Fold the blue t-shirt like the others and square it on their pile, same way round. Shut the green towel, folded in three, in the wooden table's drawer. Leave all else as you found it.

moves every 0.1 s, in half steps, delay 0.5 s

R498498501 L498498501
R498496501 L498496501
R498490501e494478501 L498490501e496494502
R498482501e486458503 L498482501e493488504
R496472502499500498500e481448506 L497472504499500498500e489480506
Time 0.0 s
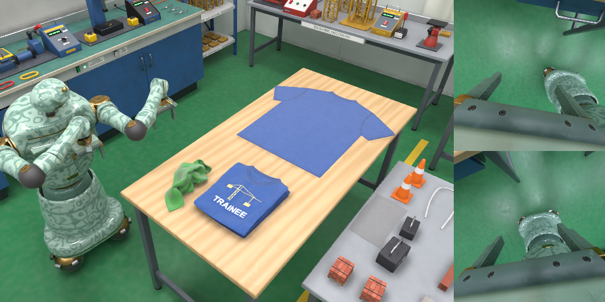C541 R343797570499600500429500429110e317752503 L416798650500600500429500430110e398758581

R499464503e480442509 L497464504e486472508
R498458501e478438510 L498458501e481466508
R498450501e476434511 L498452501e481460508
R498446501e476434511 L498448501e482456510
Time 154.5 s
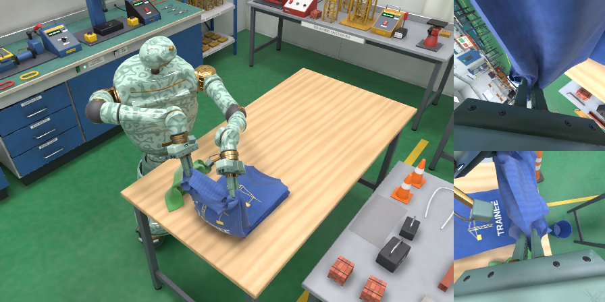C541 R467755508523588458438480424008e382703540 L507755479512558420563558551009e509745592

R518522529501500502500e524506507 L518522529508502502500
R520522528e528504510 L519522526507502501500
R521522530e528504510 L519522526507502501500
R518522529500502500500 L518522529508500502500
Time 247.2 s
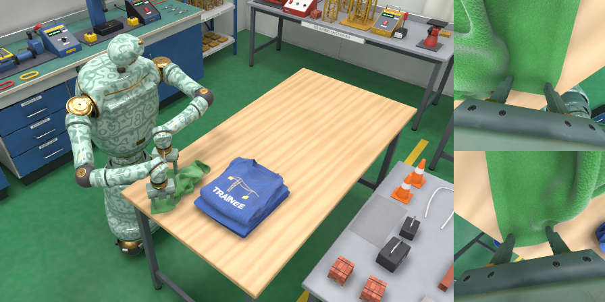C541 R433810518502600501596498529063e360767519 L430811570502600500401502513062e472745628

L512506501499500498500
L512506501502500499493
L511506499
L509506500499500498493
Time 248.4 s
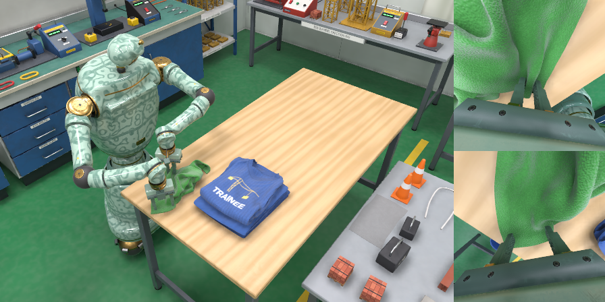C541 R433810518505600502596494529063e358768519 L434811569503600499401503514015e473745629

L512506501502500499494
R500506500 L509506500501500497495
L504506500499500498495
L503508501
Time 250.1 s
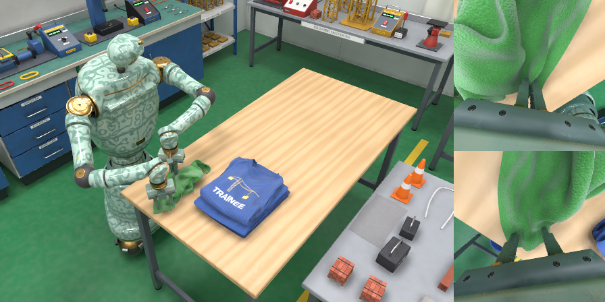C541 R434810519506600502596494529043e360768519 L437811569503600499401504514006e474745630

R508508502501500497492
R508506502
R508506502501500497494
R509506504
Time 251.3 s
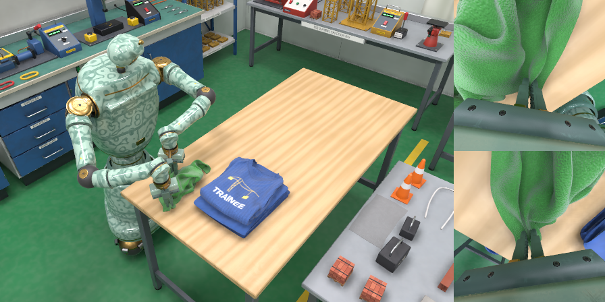C541 R439810520510599504595489528008e362769520 L437811569503600499401504514006e474745630

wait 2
R501498502497502504500 L503498501503500496500
R499488503495504507500 L504486503502502492500
R496472505495506507500 L502468504
R492452507498508501500 L501450506500504496500
R488438507499510498500 L502438508501508497500
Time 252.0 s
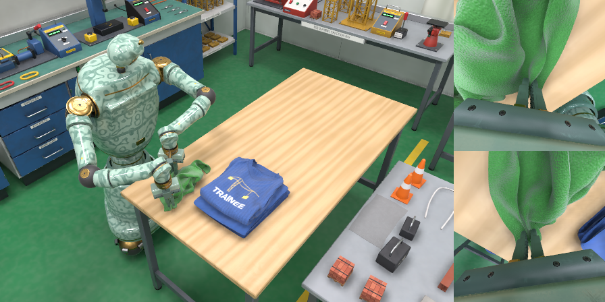C541 R440810521510599503595489529008e363769521 L437811569503600499401504514006e474745630

R486432508501514497500 L503434510501510497500
R484432513501516497500 L505434513501510497500
R484434516500518496500 L506434515500512496500
R482434521502520495500 L508436519499514494500
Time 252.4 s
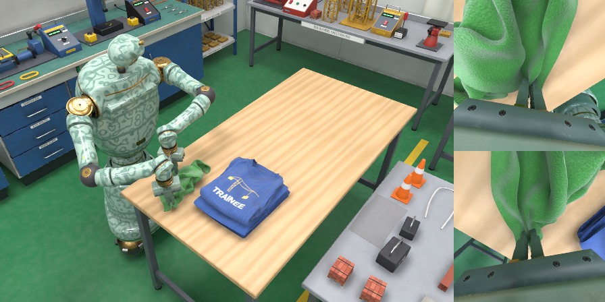C541 R439805521507600500597493525007e364765519 L438805570508600500401507516006e474740630

R481436524502520495500 L510436522501516493500
R479436529501522493500 L510436527501516493500
R480438534500522491500 L509438529500518491500e509460525
R479438537500524491500 L510440531500518491500
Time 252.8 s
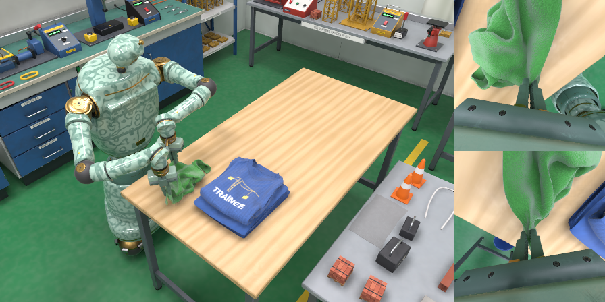C541 R436792523509600499598491516007e361756515 L439792572509600499403509522006e475730632

R478440539500524491500 L511440533500518491500
R477440542498524492500 L509442534498518492500
R476442545498522492500 L507444535497518490500
R479444545498520492500 L507446535497518490500
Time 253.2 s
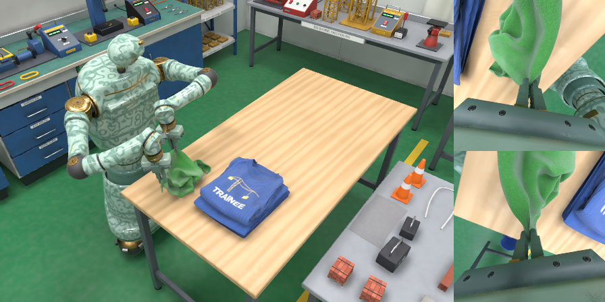C541 R432779528514599497599486500007e358746512 L441779576514599497407515533006e477720637

R479448545499520494500 L505448534498516492500
R478450544499518494500e503454505 L503452535499514494500
R478452544499518494500 L500454534497512495500
R477454546499516494500 L497454536497512495500e505478534
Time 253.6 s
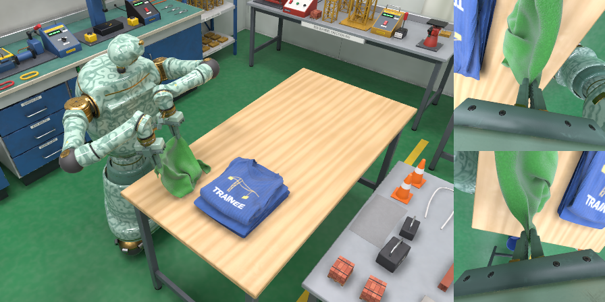C541 R428766537520598493596479484007e355735511 L443766583520598493413521545006e479711644

R477454549499516494500 L496454539497512495500
R475454550499514494500 L494456540497512495500
R474456553498514496500 L492458541497512495500
R472458554498514496500 L491460541497510495500
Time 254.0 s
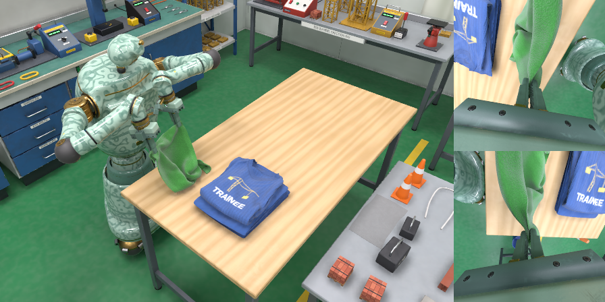C541 R423755546524596488592474471007e355724512 L444755590524596488420527554006e480704652

R471460556497514495500 L490462544497510495500
R471462556499512494500 L486462546498510496500
R471464556500512496500 L485464547498510496500
R474468553498510496500 L486468542498508496500
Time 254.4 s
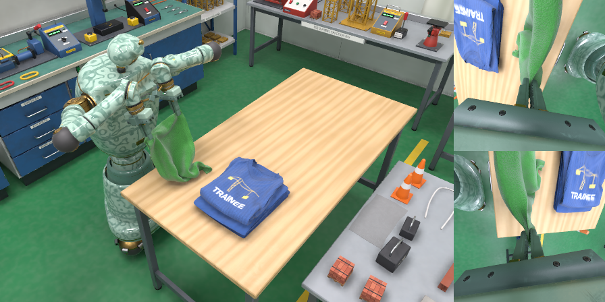C541 R417744558526595483586469460007e356711515 L443745599527595483427532561005e480699660

R477472546498508496500 L488474536498506496500
R481480533499506498500 L490482528499504498500
R488488520 L493490517
R496496509 L495496507500502500500
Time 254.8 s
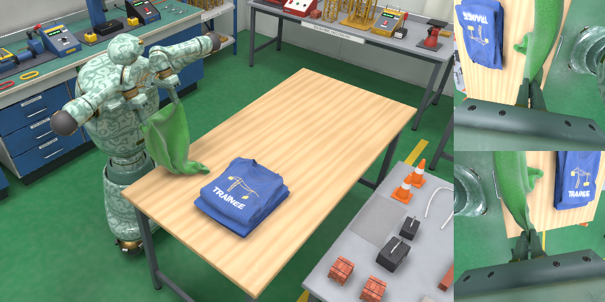C541 R412737568528594479581465454007e356697522 L441738608528594479432535565005e479693669

R499498503 L498498501
hold
hold
hold
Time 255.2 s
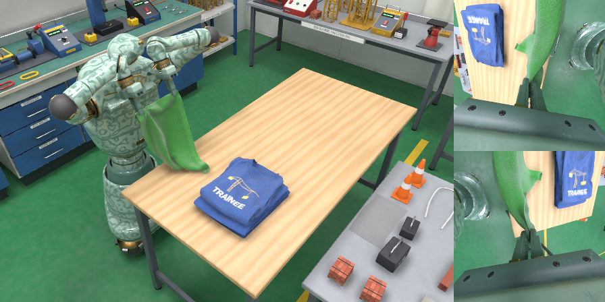C541 R408732576528593476578463450007e356689528 L439733615529593476435537567005e478690675

hold
R498500501500502500500
hold
hold
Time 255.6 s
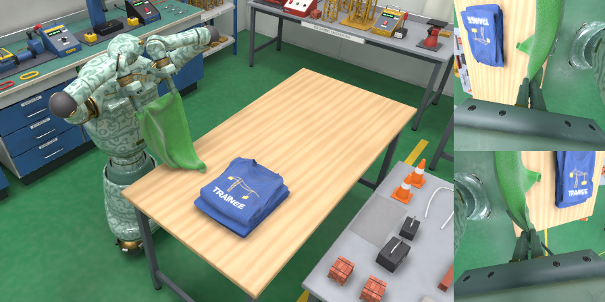C541 R408732577528593476578464450007e356689528 L439732615529593476436537567005e478690675

hold
hold
hold
hold
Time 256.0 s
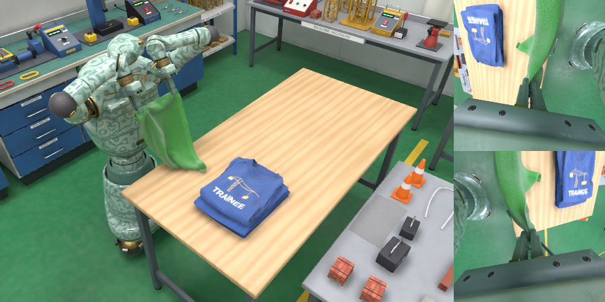C541 R407732577528593476578464449007e356689528 L439732615529593476436537567005e478690675

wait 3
R500496500 L499496503
R499488503499500498500e491486505 L497488504e491482509
R497476504e479466511 L496476502e481462519
R496462505e470450516 L495462503499500498500e477448524
R495452503e468446517 L495452503e476442527
R498446501e470446516 L498446501e475442525
R500452500e477452512 L500452500e481450519
R500456500e482456510 L501458502e485456515
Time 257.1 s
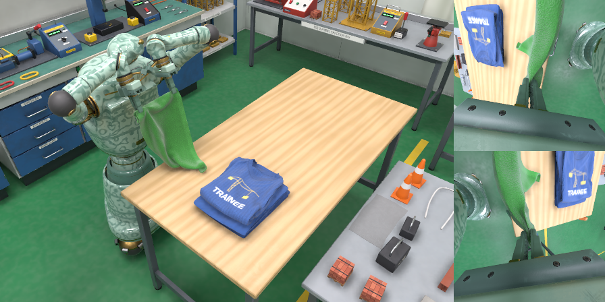C541 R408730577528593476578463449007e354685529 L439730615529593476436537567005e476686677

R498462501e486458508 L500462500e490458510
R498458501499500498500e484456509 L498456501e488454511
R500456500e485454510 L498456501e486454512
R500456500e487456509 L498458501e488456511
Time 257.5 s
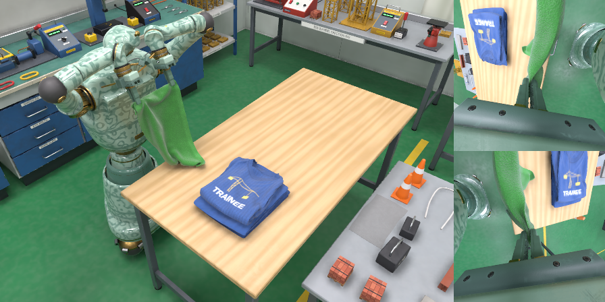C541 R407718578528593476578463449007e348674533 L438718616529593476436538567005e471674682

R500460500e489458508 L500460500e489458508
R500460500e490460507 L502460499e490458507
R500460500e490458507 L500460500e490458507
R500460500e490456507 L500460500e490456507
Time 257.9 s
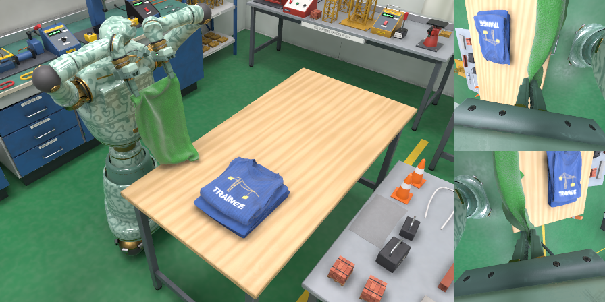C541 R407709578529593476578462450007e345664535 L438709616529593476436538567005e468665685

R500460500e490456507 L500460500e490456507
R502464499e492458507 L500466500e492458507
R501476497502502499500e495466503 L502476499e495466503
Re496482502 Le496482502
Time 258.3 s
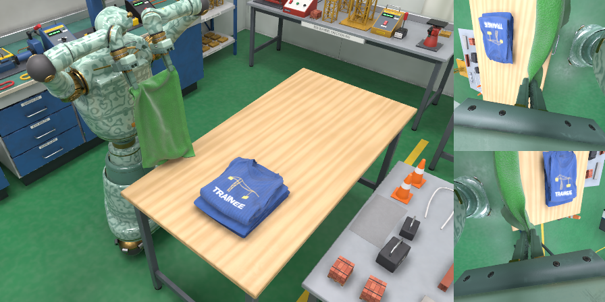C541 R407702577529593476578463450007e343655537 L438702616529593476436538567005e466656687

R502498499500500500500
hold
hold
hold
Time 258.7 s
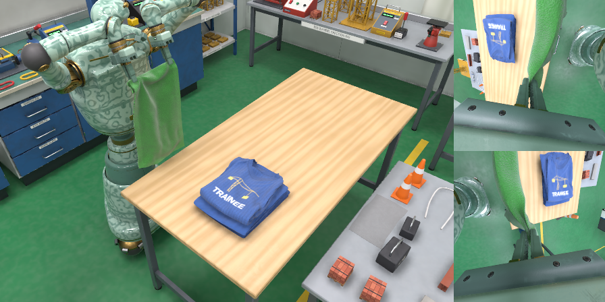C541 R407694577529593476577463449007e341647538 L439695615529593476436538567005e464647688

hold
hold
hold
hold
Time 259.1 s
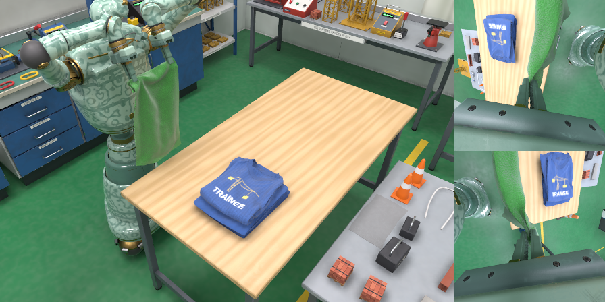C541 R408695577529593476578463449007e341646538 L439695615529593476436538567005e464646688

R498498501
hold
hold
hold
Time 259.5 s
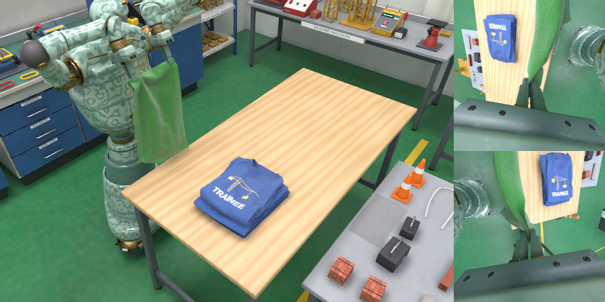C541 R408695577529593476578463449007e341646538 L439695615529592476436538567005e464646688

hold
hold
hold
hold
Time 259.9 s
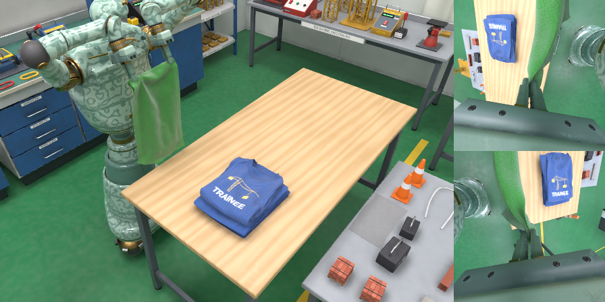C541 R408695577529593476578463449007e341646538 L439695615529592476436538567005e464646688

hold
hold
hold
hold
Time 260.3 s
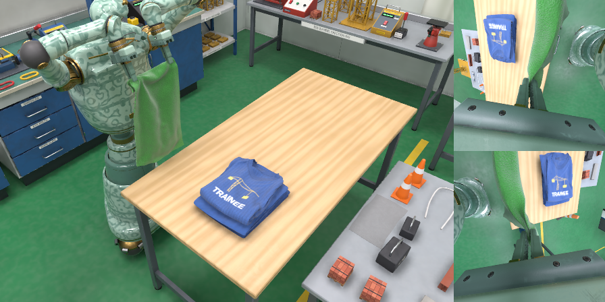C541 R408695577529593476578463449007e341646538 L439695615529592476436538567005e464646688

hold
hold
hold
hold
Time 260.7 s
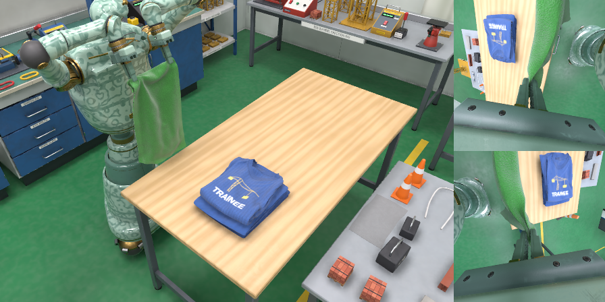C541 R408695577529593476578463449007e341646538 L439695615529592476436538567005e464646688

hold
hold
hold
hold
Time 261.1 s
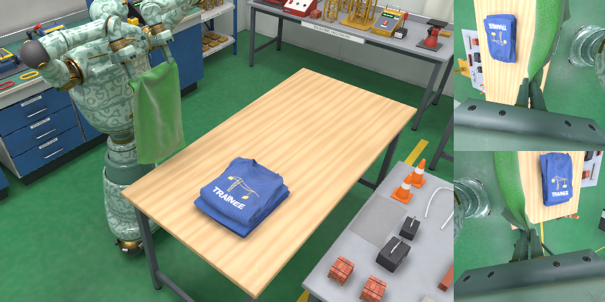C541 R408695577529593476578463449007e341646538 L439695615529592476436538567005e464646688

hold
hold
hold
hold
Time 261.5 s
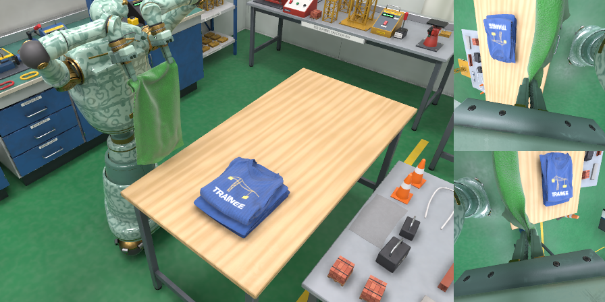C541 R408695577529593476578463449007e341646538 L439695615529592476436538567005e464646688

hold
hold
B500504500
B499509500
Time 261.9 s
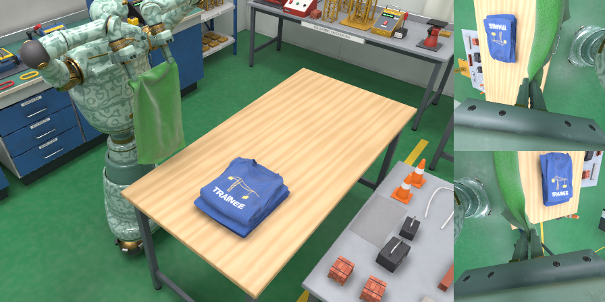C541 R408695577529593476578463449007e341646538 L439695615529592476436538567005e464646688

B499515500
B498520500
B498526500
B497531500
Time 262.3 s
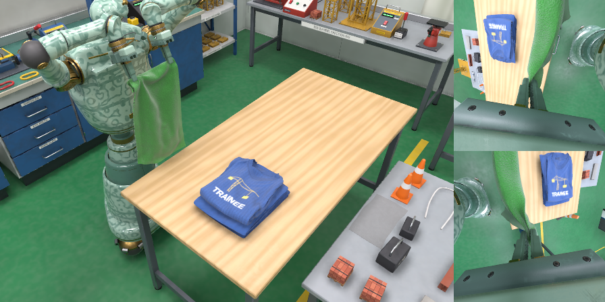C541 R408695577529593476578463449007e342646539 L439695615529592476436538567005e465646689

B497536501
B496540501
B496544500
B496547500
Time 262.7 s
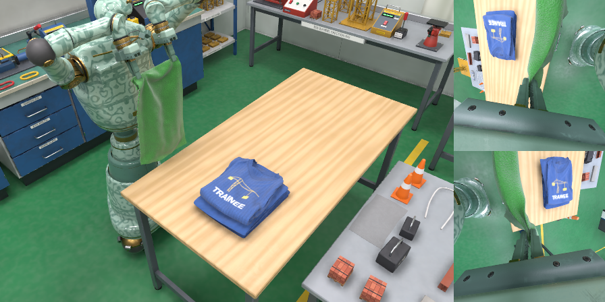C541 R412695584529593476578463449007e346646545 L444695622529592476436538567005e469646696

B496550500
B496553500
B495555500
B495555501
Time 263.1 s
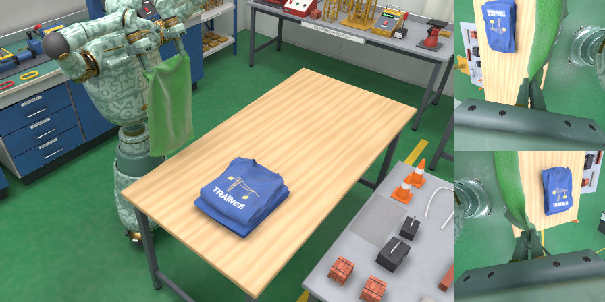C541 R422695598529593476578463449007e356646559 L453695636529592476436538567005e478646710

B495556501
B495556500
L500500500 B495555500
B496554501
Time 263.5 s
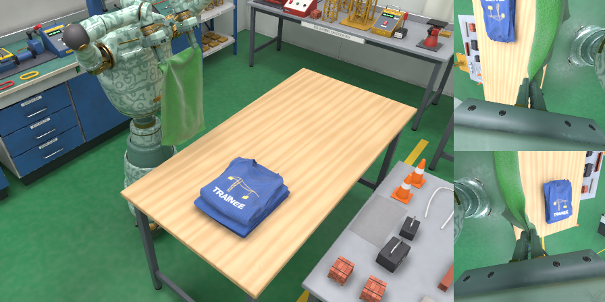C541 R436695619529593476578463449007e368646578 L467695658529593476436538567005e491646728

B496552501
B496549500
B496546500
B496543500
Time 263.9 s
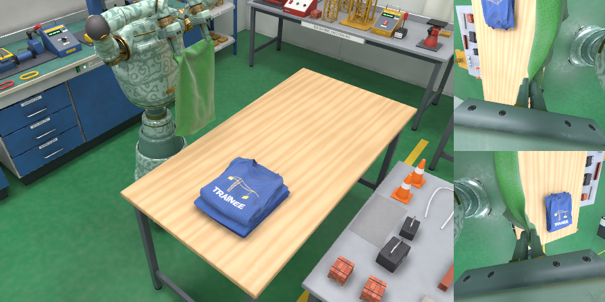C541 R450695639529593476578463450007e382646598 L481695678529592476436538567005e504646748

B496539500
B497535500
B498530500
B498524500
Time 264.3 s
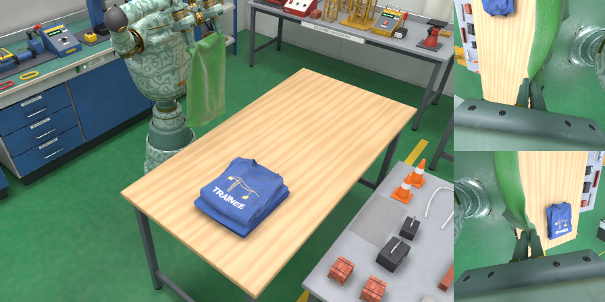C541 R462695657529593476578463450007e394646615 L492695695529592476436538566006e516646766

B498519501
B499514501
B499508500
hold
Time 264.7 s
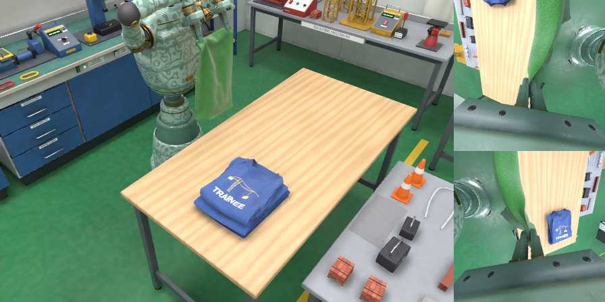C541 R470694669529593476578463450007e402646628 L501695707529592476436538566006e525646779

hold
hold
hold
hold
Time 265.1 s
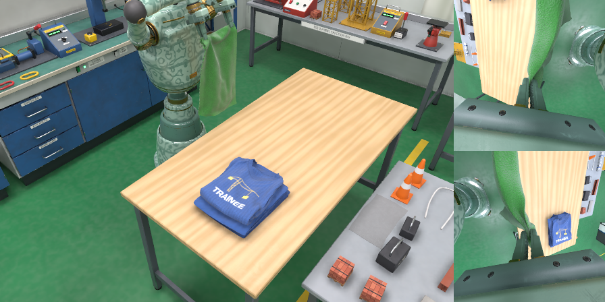C541 R472694673529593476578463450007e406646633 L503695711529592476436538566006e528646784

hold
hold
hold
hold
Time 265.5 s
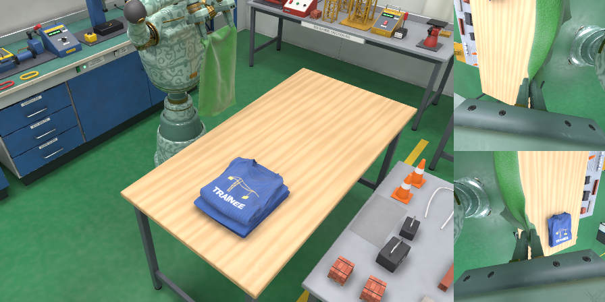C541 R472695673529593476578463450007e406646633 L503695711529592476436538566006e528646784

hold
hold
hold
hold
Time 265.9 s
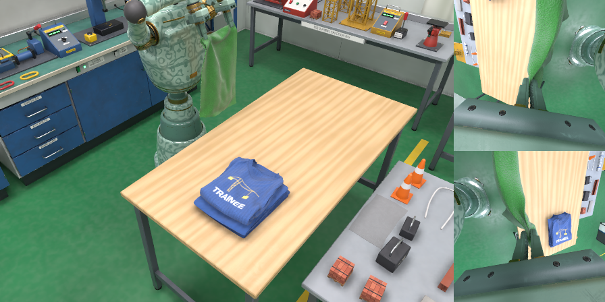C541 R472695672529593476578463450007e406646633 L503695711529592476436538566006e528646784

hold
hold
hold
hold
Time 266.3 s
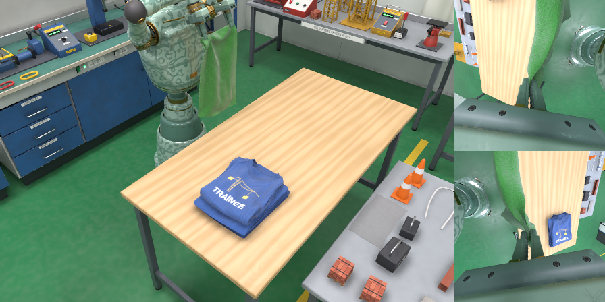C541 R472695673529593476578463450007e406646633 L503695711529592476436538566006e528646784

hold
hold
hold
hold
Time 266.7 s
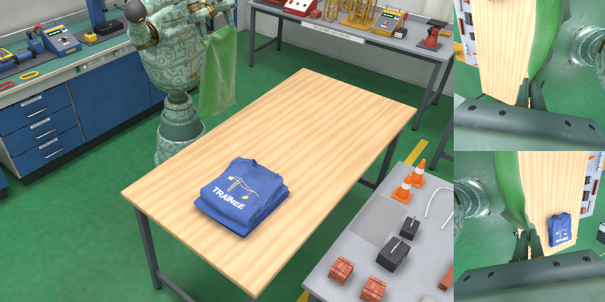C541 R472695673529593476578463450007e406646633 L503695711529592476436538566006e528646784

hold
hold
hold
hold
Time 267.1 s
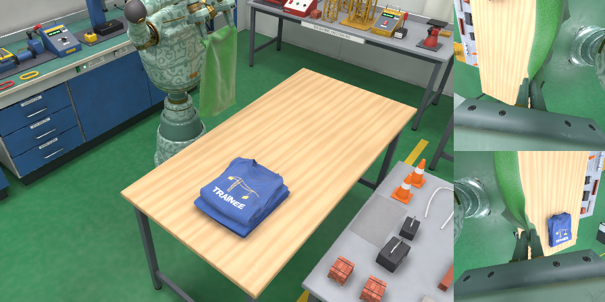C541 R472695673529593476578463450007e406646633 L503695711529592476436538566006e528646784

hold
hold
R500502500 L500502500
R500512500e500510500 L500512500e500510500
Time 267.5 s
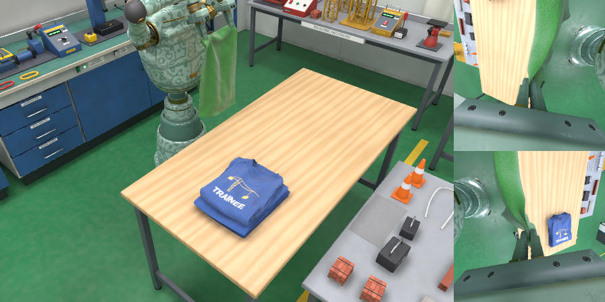C541 R472695673529593476578463450007e406646633 L503695711529592476436538566006e528646784

R500526500e500522500 L500526500e500522500
R502538499e502534499 L502538499e502534499
R502546499e504540495 L502546499e505540497
R500554500e508544493 L500554500e508544493
R500552500500500500500e508542493 L500554500501500502500e510542493
R500542500e506538494 L500544500e506538494
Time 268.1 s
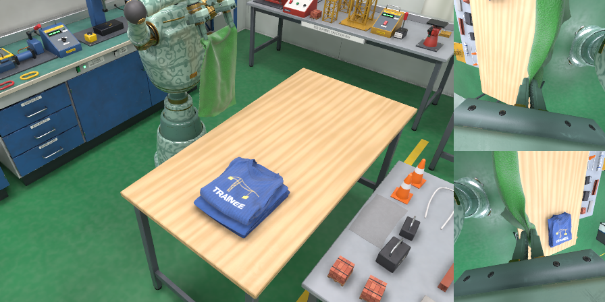C541 R472697672529593476578463450007e406648633 L503697711529592476436538566006e528649784

R500538500e504536495 L500538500e505536497
R498540501e504538495 L498538501e506538494
R498542501e506538494 L498542501e506538494
R500542500e506538494 L500542500e506538494
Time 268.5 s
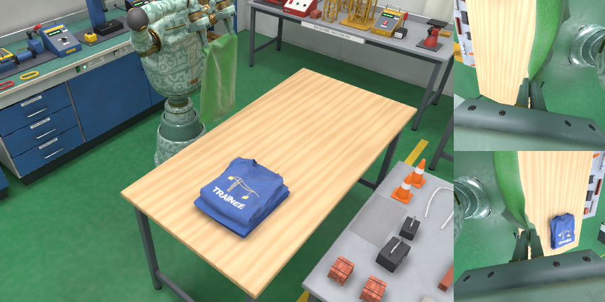C541 R473709672529593476578463450007e408657632 L503709710529593476435537567006e530658783

R500540500e506538494 L500540500e506538494
R498540501e506538494 L498540501e506538494
R499540503e506538494 L498540501e506538494
R499540503e507538496 L498540501e506538494
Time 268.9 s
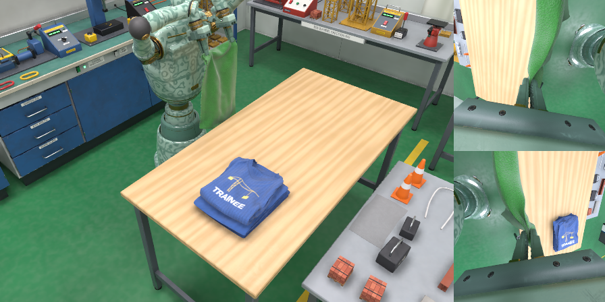C541 R473717672528593476578463450007e409666630 L503717710529593476435537566006e531666782

R498540501e506538494 L499542503e506538494
R496536502e504536495 L497536504e505534497
R496526502e500532500 L496524502499500498500e502532499
R497512504 L496510502
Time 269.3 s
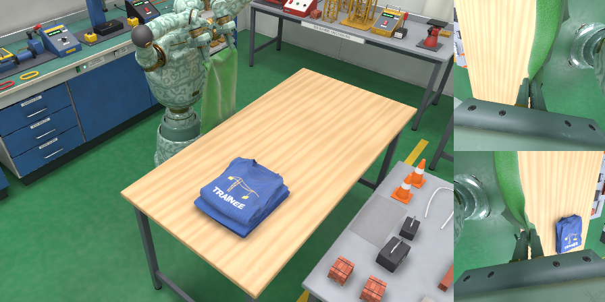C541 R473727672529593476578463450007e410674629 L504727710529593476435537566006e533674780

R497500504
hold
hold
L500502500
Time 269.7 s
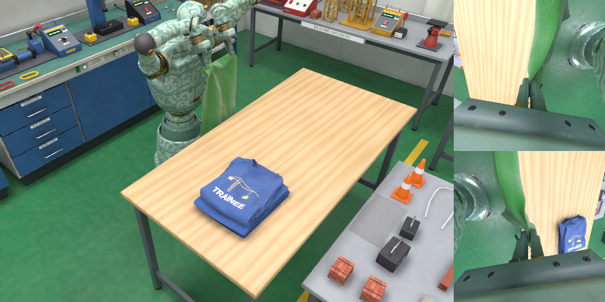C541 R472734672529593476578463450007e411681629 L503735711529593476435537566006e534681780

hold
hold
hold
hold
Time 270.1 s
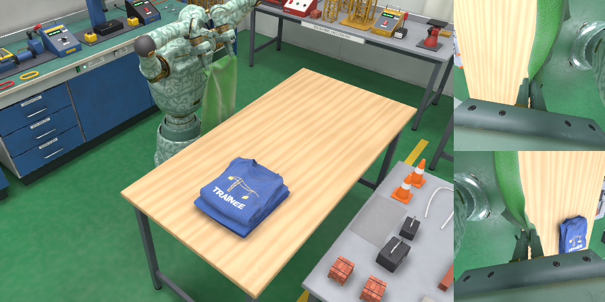C541 R472734673529593476578463450007e411682629 L503735711529592476435538566006e533682780

hold
hold
hold
hold
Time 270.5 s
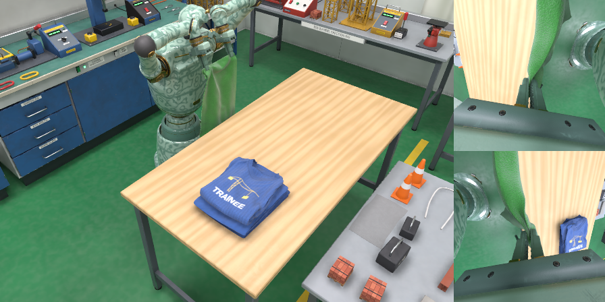C541 R472734673528593476578463450007e411682629 L503735711529593476435538566006e533682780

hold
hold
hold
hold
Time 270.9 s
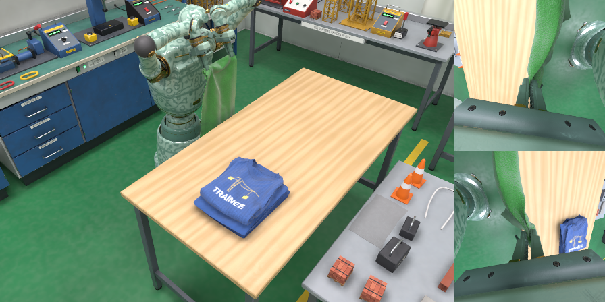C541 R472734673528593476578463450007e411682629 L503735711529593476435538566006e533682780

hold
hold
hold
hold
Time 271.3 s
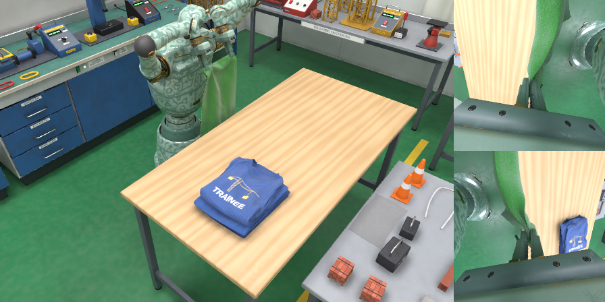C541 R472734673528593476578463450007e411682629 L503735711529593476435538566006e533682780

hold
R499508498 L502506499501502502500
R502518495503502501500e515518485 L506514494502502504500e520520487
R508532489504502503500e529532473 L510530490505502504500e531532474
